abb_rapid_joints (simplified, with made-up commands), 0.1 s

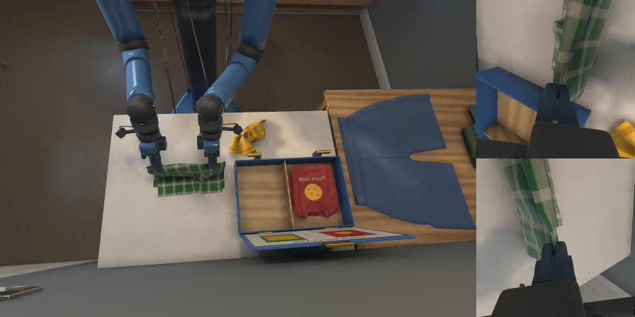R joints -13 -4 116 -6 -83 -78, 501 -141 134, 49 1 -87, 87 0 49, 2. L joints -28 1 110 -13 -85 -63, 501 49 135, 48 0 -87, -87 -1 -48, 2. Torso joints 727. Base. Camera 751 64 947, -31 9 -95, 6 100 7
T_ROB_R: MoveAbsJ [-13.2,-4.1,115.6,-6.0,-82.8,-77.8], v10, fine, tool0;
T_ROB_R: g_MoveTo 2.3;
T_ROB_L: MoveAbsJ [-28.0,1.3,110.0,-13.3,-85.5,-63.5], v10, fine, tool0;
T_ROB_L: g_MoveTo 2.2;
Set_torso [727.1];
Set_base [0.0,0.0,0.0];

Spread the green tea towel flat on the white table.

T_ROB_R: MoveAbsJ [-14.1,-7.5,115.9,-6.8,-79.3,-76.7], v150, fine, tool0;
T_ROB_R: g_MoveTo 0.0;
T_ROB_L: MoveAbsJ [-29.7,-1.8,110.3,-14.6,-82.6,-61.3], v150, fine, tool0;
T_ROB_L: g_MoveTo 0.0;
Set_base [0.0,-0.2,0.0];
